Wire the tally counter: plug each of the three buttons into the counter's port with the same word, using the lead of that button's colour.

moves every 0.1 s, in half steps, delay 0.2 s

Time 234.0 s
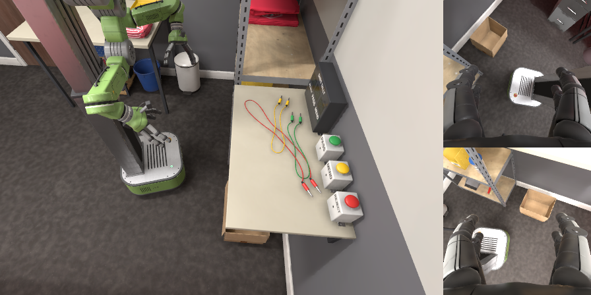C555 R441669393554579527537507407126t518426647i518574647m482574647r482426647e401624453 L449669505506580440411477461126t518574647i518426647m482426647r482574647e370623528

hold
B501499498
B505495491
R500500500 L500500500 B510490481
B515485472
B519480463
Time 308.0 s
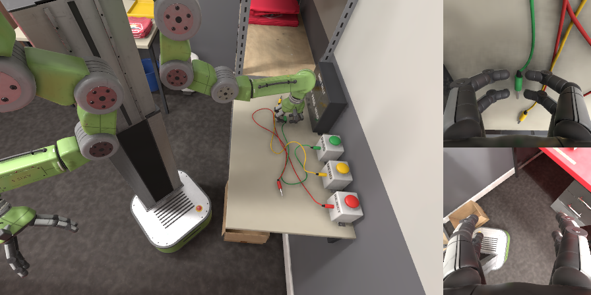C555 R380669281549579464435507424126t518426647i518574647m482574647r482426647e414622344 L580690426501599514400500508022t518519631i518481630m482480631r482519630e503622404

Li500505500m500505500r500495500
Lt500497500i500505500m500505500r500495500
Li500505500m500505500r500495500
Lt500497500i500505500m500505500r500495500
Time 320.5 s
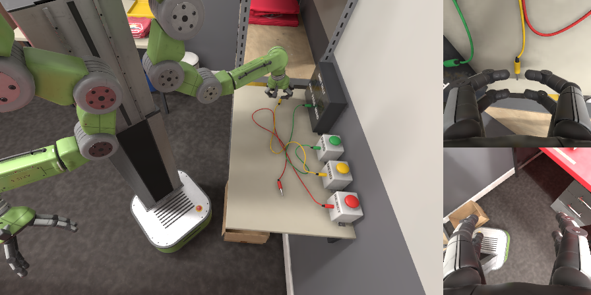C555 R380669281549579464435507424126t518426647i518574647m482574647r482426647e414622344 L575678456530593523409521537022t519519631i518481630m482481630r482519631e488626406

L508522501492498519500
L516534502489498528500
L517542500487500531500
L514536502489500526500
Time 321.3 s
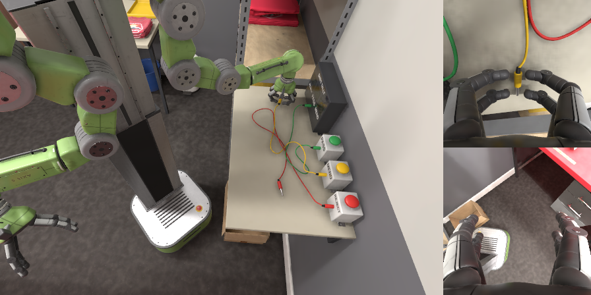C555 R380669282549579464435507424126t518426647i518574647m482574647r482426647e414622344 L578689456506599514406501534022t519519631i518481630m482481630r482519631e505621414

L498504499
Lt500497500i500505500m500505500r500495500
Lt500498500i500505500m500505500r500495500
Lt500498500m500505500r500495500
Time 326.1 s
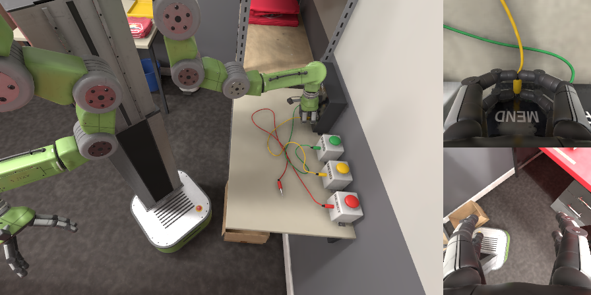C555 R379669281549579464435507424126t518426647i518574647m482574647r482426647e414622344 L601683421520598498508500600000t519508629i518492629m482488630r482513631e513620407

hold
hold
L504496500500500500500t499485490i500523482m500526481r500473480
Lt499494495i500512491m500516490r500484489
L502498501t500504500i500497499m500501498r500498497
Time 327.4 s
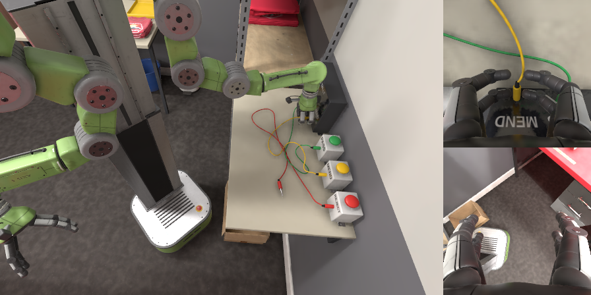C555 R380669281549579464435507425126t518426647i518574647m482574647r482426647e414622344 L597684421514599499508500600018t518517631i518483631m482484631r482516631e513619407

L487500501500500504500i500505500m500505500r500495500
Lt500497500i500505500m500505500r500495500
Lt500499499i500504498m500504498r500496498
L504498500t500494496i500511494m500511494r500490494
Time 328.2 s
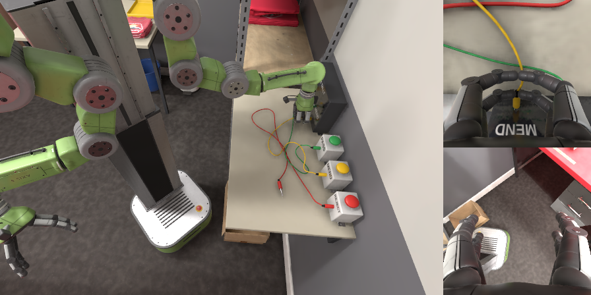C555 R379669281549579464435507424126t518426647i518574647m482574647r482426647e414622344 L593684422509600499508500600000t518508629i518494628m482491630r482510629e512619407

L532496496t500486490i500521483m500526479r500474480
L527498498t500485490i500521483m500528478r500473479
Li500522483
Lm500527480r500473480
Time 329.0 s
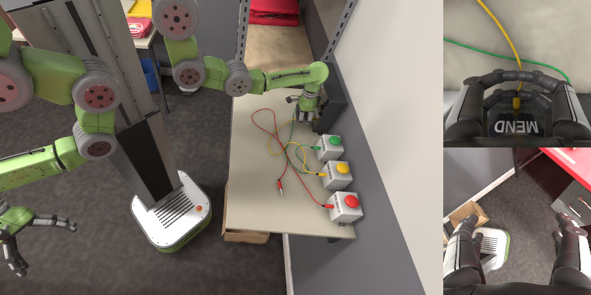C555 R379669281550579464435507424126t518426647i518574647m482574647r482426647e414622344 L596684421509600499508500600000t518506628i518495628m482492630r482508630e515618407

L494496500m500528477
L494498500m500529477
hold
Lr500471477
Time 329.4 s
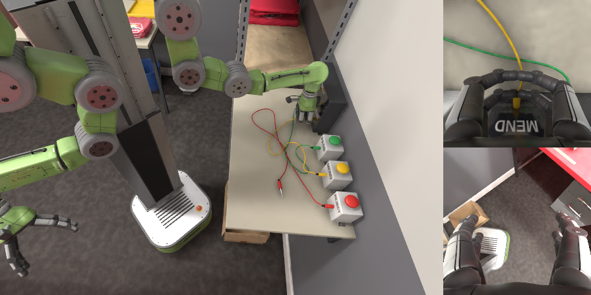C555 R380669281549579464435507425126t518426647i518574647m482574647r482426647e414622344 L596684421510600499508500600000t518505628i518496628m482492630r482508631e514618407

Lt500484488
Lr500471476
Lr500472477
Lt500491493i500516488m500521484r500479484
L494494500t500503499i500500498m500504495r500496495
L490484498t500512502i500487501m500490499r500509499
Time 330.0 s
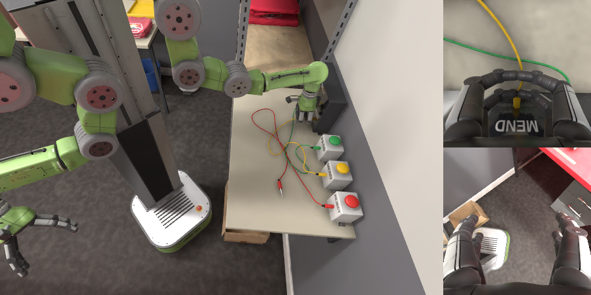C555 R380669281549579464435507424126t518426647i518574647m482574647r482426647e414622344 L596684421510600499508500600000t518505628i518495629m482492631r482508631e514618407

L485472490t500513502i500485502m500488499r500511499
L480458470m500487500r500512500
L475456451498502499500m500494501r500506501
L471458428496512500500
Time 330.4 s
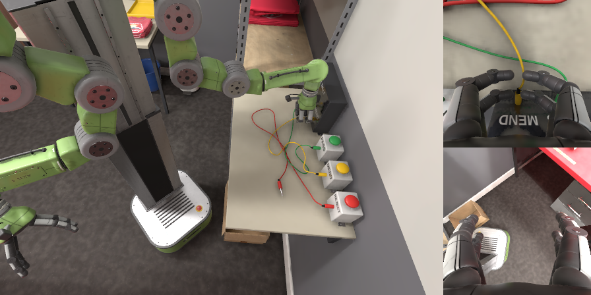C555 R380669281549579464435507424126t518426647i518574647m482574647r482426647e414622344 L594680420510599499508500600016t518517630i518485630m482484630r482516630e512618406

L469464412495524502500r500499500
L467470400490538503500r500499500
L465478395488550504500
L463482394487558501500
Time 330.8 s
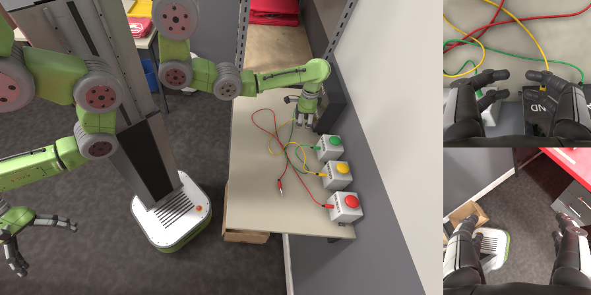C555 R380669281549579464435507425126t518426647i518574647m482574647r482426647e414622344 L589673407510599496516502599022t518519630i518481630m482480630r482520630e506617402

L461486394486562498500
L461490395486564497500
L459494395487566495500
L454500395489566491500
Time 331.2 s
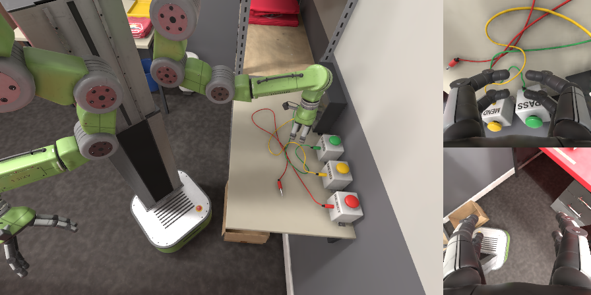C555 R380669281549579464435507425126t518426647i518574647m482574647r482426647e414622344 L582669385507599485552509585022t518519630i518481630m482480630r482519630e501617397

L452506396491564490500
L450514400494562489500
L450520406495560487500
L448528421495554487500
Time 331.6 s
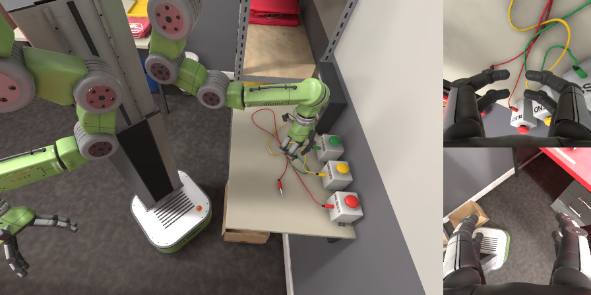C555 R380669281549579464435507425126t518426647i518574647m482574647r482426647e414622344 L571669360503597476587509548022t518519630i518481630m482480630r482519630e496619394

L452532437496546490500
L462528461497532492500
L474522479498520495500
L487516488499510497500
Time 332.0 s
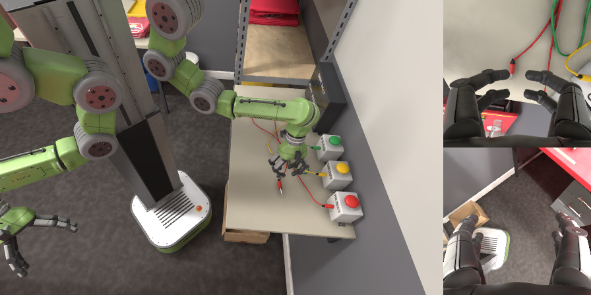C555 R380669281549579464435507425126t518426647i518574647m482574647r482426647e414622344 L561675345502596473599502513022t518519630i518481630m482480630r482519630e490623392

L496510494
L499504497
hold
hold
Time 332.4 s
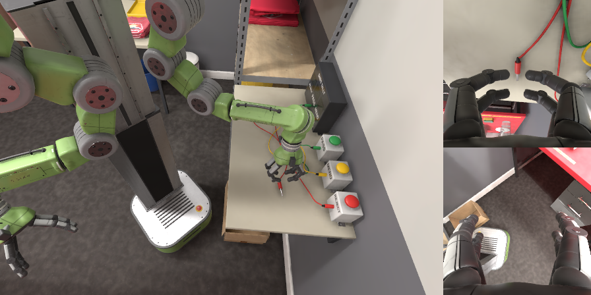C555 R380669281549579464435507424126t518426647i518574647m482574647r482426647e414622344 L559678342502596472600500506022t518519630i518481630m482480630r482519630e489625391

hold
hold
hold
L498500504
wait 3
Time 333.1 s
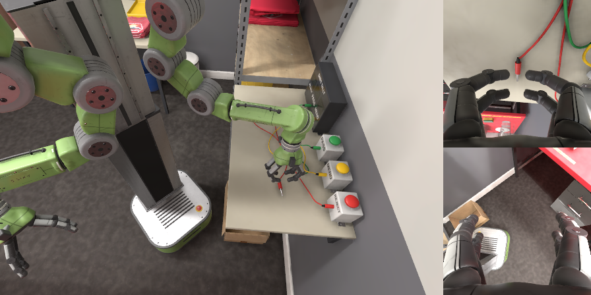C555 R380669281549579464435507424126t518426647i518574647m482574647r482426647e414622344 L559678342502596472600500507022t518519630i518481630m482480630r482519630e488625392

L501520498511500500500
L502542496522500500500
L502550494522500500500
L502546496515500500500
L501536498
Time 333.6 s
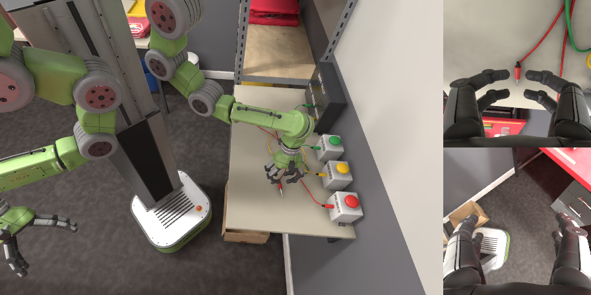C555 R379669281549579464435507424126t518426647i518574647m482574647r482426647e414622344 L559683342501598479600500506022t518519630i518481630m482480630r482519630e490625390

L497524501503498499500t500497500i500502500m500503500r500497500
L497512501t500495500i500505500m500505500r500495500
L497506503500500500500
Lt500496500i500505500m500505500r500495500
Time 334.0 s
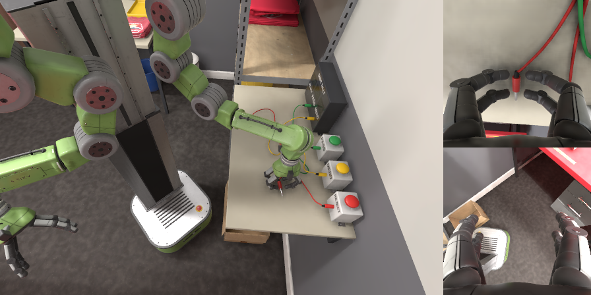C555 R380669281549579464435507424126t518426647i518574647m482574647r482426647e414622344 L560691342501599486600500507022t518519630i518481630m482481630r482519630e492627388

Lt500497500i500505500m500505500r500495500
Lm500505500r500495500
Lt500497500i500505500m500505500r500495500
Lt500497500i500499500m500499500r500501500
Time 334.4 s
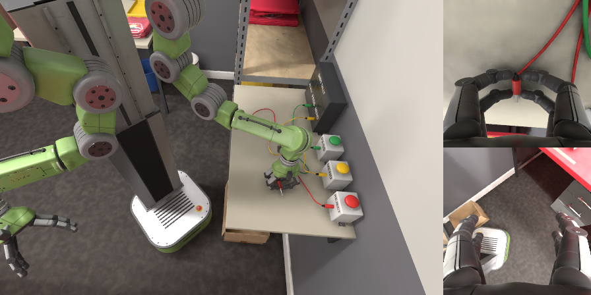C555 R380669281549579464435507424126t518426647i518574647m482574647r482426647e414622344 L560692342501599486600500507011t518513630i518487630m482487630r482513630e492627388

Lt500496500i500499500r500501499
Lt500496500m500499499
Lt500496500
Lt500496500
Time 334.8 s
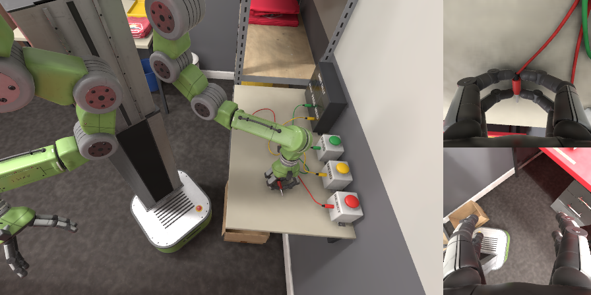C555 R380669281549579464435507424126t518426647i518574647m482574647r482426647e414622344 L560691342501599486600500507007t518511631i518487631m482487631r482513631e492627388

Lt500496500
Lt500496500
Lt500496499
Lt500496499
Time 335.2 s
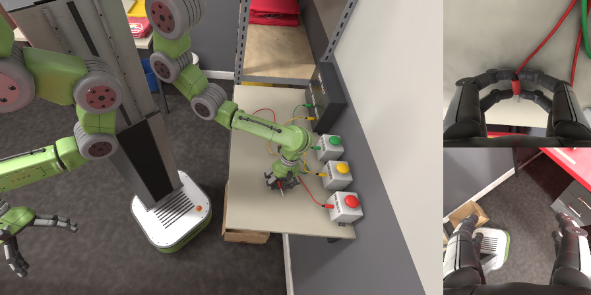C555 R380669281549579464435507424126t518426647i518574647m482574647r482426647e414622344 L560691342501599486600500507005t518508631i518486631m482487630r482513630e492627388

Lt500495495i500511494m500509495r500491495
L497500501t500488490i500521486m500520487r500480487
L502494501t500482484i500529477m500528479r500473479
L514482503t500483486i500527479
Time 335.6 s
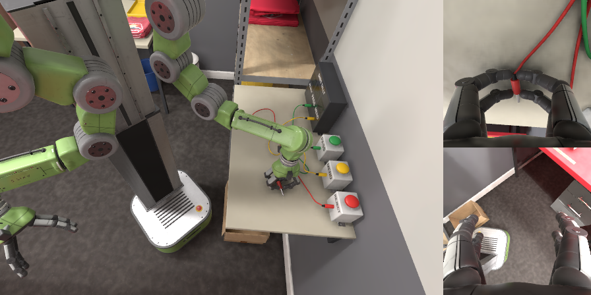C555 R380669281549579464435507424126t518426647i518574647m482574647r482426647e414622344 L560691342501599487600500507004t518506631i518486631m482487630r482513630e492627388

L524468514i500526481
L535456536
L540450562500496500500
L539454589498488499500t501486490i500523485m500524483r500476483
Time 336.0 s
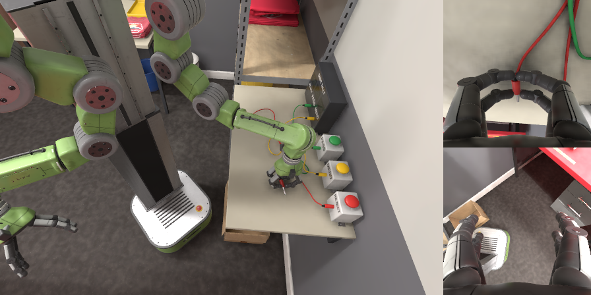C555 R380669281549579464435507424126t518426647i518574647m482574647r482426647e414622344 L562689342501599486600500507000t518505629i518489629m482487630r482512630e494626388

L534464609497480497500t501488492i500520488m500522486r500478486
L530472618496470494500
L526478623497462492500t500486489i500522485m500524482r500476483
L523484624497456492500t499484487i500525482m500527479r500474480
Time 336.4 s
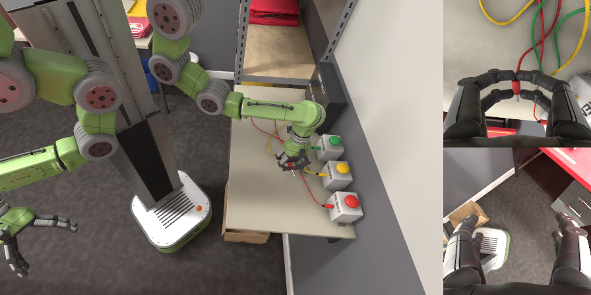C555 R380669281549579464435507424126t518426647i518574647m482574647r482426647e414622344 L571679359503599485599499515000t519505629i518489629m482487630r482512630e495624392

L519490624497452492500t499483487i500526481m500528478r500473479
L519494624497452490500
L517496623499452491500
L515498627499452491500
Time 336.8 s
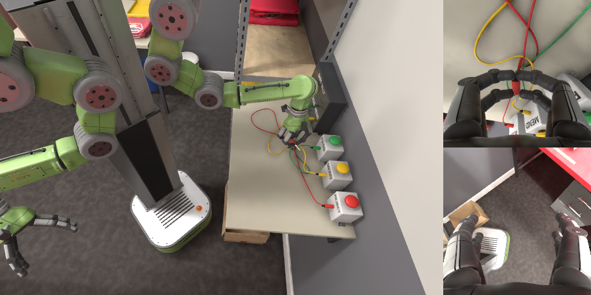C555 R380669281549579464435507424126t518426647i518574647m482574647r482426647e414622344 L576676382512598484592496539000t518505629i518489629m482487631r482512630e492624398

L515500627500452489500
L514504629503452488500
L513506628503452488500
L513508626502452490500
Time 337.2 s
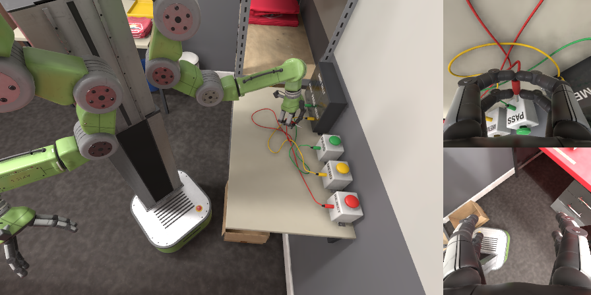C555 R380669281549579464435507424126t518426647i518574647m482574647r482426647e414622344 L580676408523597487573492568000t518505629i518489629m482487631r482512630e491625403

L514512625504452491500
L513516626506452490500
L516518621506456490500
L517520606506460491500
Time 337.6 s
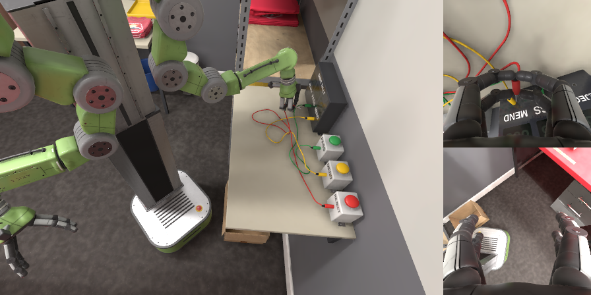C555 R380669281549579464435507424126t518426647i518574647m482574647r482426647e414622344 L584678438533594498541487590000t518505629i518489629m482487631r482512630e493626408

L517522585507468494500
L517522554506478496500
L517518526503488497500
L514510508
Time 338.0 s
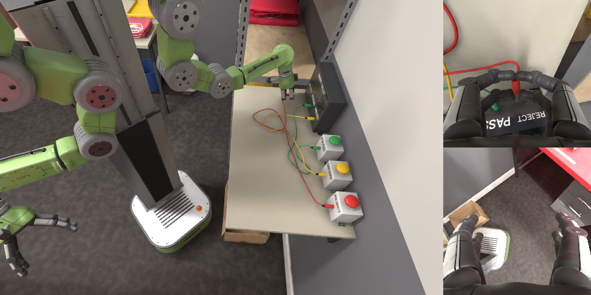C555 R380669282549579464435507424126t518426647i518574647m482574647r482426647e414622344 L588682461536592511513483598000t518505629i518489629m482487631r482512630e499626414

L509502499503498499500t501484487i500525482m500527479r500474480
L503500497t501487491i500520487m500523484r500479485
Lt500488492i500519489m500521486r500480487
hold
